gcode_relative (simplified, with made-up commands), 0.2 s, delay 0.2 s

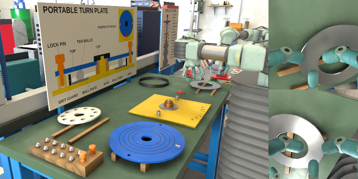R 402 -235 73, 9 14 -99, -99 11 -7, 32, tips 0 -26 133, 20 12 132, -20 12 132. L 490 -106 50, -10 -14 -98, 44 -89 9, 32, tips 0 25 133, 20 -11 132, -20 -12 133. Base. Camera -100 1143 424, 61 -73 -31, -76 -65 1

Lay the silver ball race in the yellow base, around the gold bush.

T1 G91 G1 X-0.5 Y0.5 Z-1.6 A0.0 B0.0 C0.0 S31.8
T2 G91 G1 X0.2 Y-0.4 Z-0.6 A0.0 B0.0 C0.0 S31.9
